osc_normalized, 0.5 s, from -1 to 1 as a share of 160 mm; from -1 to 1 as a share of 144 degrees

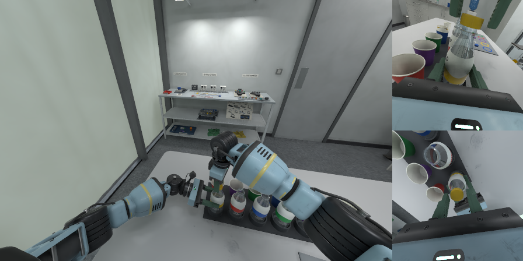R 542 23 187, 0 0 -100, -97 25 0, 40. L 543 24 91, 3 -98 -18, -100 -3 0, 54. Base. Camera 171 23 647, 84 22 -49, 25 -97 0

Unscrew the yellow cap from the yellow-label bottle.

[-0.002, 0.000, -0.004, -0.001, 0.000, -0.003, 0.99, 0.000, 0.000, 0.000, 0.000, 0.000, 0.000, 0.13, 0.000, 0.000, 0.000]
